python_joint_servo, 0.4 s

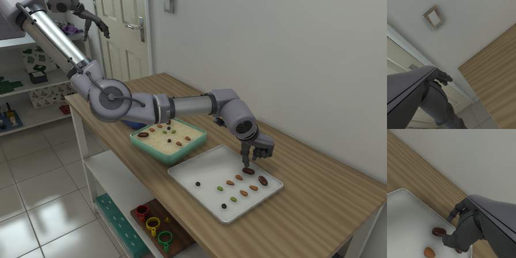R joints 20 37 61 50 -52 -27, 536 -571 57, 0 0 -100, 100 7 0, 16, tips 15 24 124, 22 69 125, 5 43 74, -11 40 66, -27 37 60. L joints -15 71 124 44 -57 39, 454 443 250, 0 0 -100, -100 0 0, 96, tips 15 12 123, 26 -105 124, 5 -106 125, -16 -106 122, -40 -102 103. Torso joints 697. Base. Camera -62 -1054 613, 52 69 -51, 80 -60 1
right.servo_j([0.348, 0.648, 1.073, 0.880, -0.914, -0.465])
right.gripper.move(0.016)
right.move_thumb(0.015, 0.024, 0.124)
right.move_index(0.022, 0.069, 0.125)
right.move_middle(0.005, 0.043, 0.074)
right.move_ring(-0.011, 0.040, 0.066)
right.move_little(-0.027, 0.037, 0.060)
left.servo_j([-0.256, 1.248, 2.163, 0.775, -0.998, 0.679])
left.gripper.move(0.096)
left.move_thumb(0.015, 0.012, 0.123)
left.move_index(0.026, -0.105, 0.124)
left.move_middle(0.005, -0.106, 0.125)
left.move_ring(-0.016, -0.106, 0.122)
left.move_little(-0.040, -0.102, 0.103)
torso.move(0.697)
base.move(0.000, 0.000, 0.000)

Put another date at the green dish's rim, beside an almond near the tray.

right.servo_j([0.395, 0.599, 0.925, 0.893, -0.842, -0.573])
right.gripper.move(0.013)
right.move_thumb(0.015, 0.028, 0.124)
right.move_index(0.022, 0.065, 0.125)
right.move_ring(-0.011, 0.040, 0.065)
